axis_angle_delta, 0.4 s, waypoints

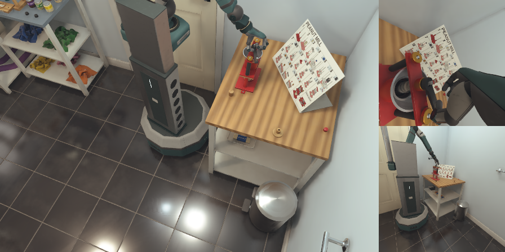R 166 -494 1026, -30 -26 -92, 65 -76 1, 15, tips 17 25 107, 17 68 108, 6 43 73. Base. Camera -872 -895 2125, 38 34 -86, 58 -81 -6

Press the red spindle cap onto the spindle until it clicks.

position: 0.0 0.0 1.7; rotation: 0.92 -0.31 0.25 0.1; gripper: 1.5; thumb: 0.0 0.0 0.0; index: 0.1 0.0 0.0; middle: 0.0 0.0 0.1
base: 0.0 0.0 0.0
